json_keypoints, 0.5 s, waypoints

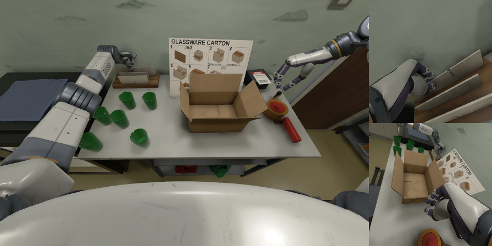R 495 -377 236, -21 12 -97, 51 86 0, 10, tips 15 34 124, 21 59 125, 4 59 125, -12 60 122, -28 62 109. L 844 339 80, 21 1 -98, -98 -3 -21, 1, tips 15 -38 125, 24 -54 126, 7 -54 126, -10 -40 66, -22 -39 60. Base. Head 0 57. Camera 120 0 556, 54 0 -84, 0 -100 0
{"right": {"points": [519.7, -392.1, 352.5, 487.3, -390.1, 236.0, 502.6, -364.3, 236.0], "thumb": [14.9, 34.1, 124.4], "index": [21.4, 59.0, 125.4], "middle": [4.0, 59.3, 124.8], "ring": [-12.5, 59.8, 121.8], "little": [-27.8, 62.2, 109.2]}, "left": {"points": [818.6, 338.7, 196.8, 833.7, 339.2, 77.3, 853.9, 339.8, 81.7], "thumb": [15.2, -38.1, 125.0], "index": [23.7, -53.6, 125.9], "middle": [6.6, -53.8, 125.6], "ring": [-9.7, -40.2, 66.0], "little": [-21.7, -39.1, 59.8]}, "base": [0.0, 0.0, 0.000], "head": [0.000, 1.000]}

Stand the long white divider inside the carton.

{"right": {"points": [519.5, -392.0, 352.6, 487.1, -390.0, 236.1, 502.5, -364.1, 236.1], "thumb": [15.1, 33.8, 124.0], "index": [21.4, 59.2, 125.5], "middle": [4.0, 59.5, 124.9], "ring": [-12.4, 59.8, 121.7], "little": [-27.5, 62.6, 109.1]}, "left": {"points": [808.9, 339.7, 296.9, 824.0, 339.3, 177.4, 843.6, 339.7, 181.6], "thumb": [16.3, -53.2, 119.7], "index": [22.7, -48.6, 122.9], "middle": [5.7, -47.2, 121.7], "ring": [-9.7, -40.1, 60.4], "little": [-20.1, -39.1, 55.1]}, "base": [0.0, -0.1, 0.000], "head": [0.001, 1.000]}
